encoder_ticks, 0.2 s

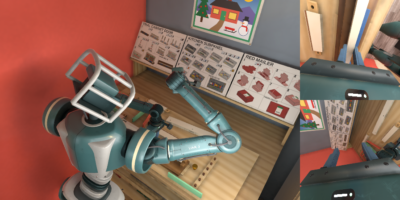R joints 123 65 -70 129 85 -85 -47, 414 -212 533, 84 17 -51, -45 -31 -84, 70. L joints 77 -4 -90 83 77 -89 -14, 378 -114 120, -1 0 -100, -98 21 1, 19. Torso joints 432. Base. Camera -528 -510 1154, 72 34 -61, 45 -89 3
3446,2786,1256,3511,3010,1077,1517,70,2922,1998,1019,2997,2927,1036,1887,19,432,0,0,2048

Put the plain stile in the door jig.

3446,2786,1255,3511,3009,1077,1516,70,2920,1996,1017,2987,2924,1039,1879,0,432,0,0,2048
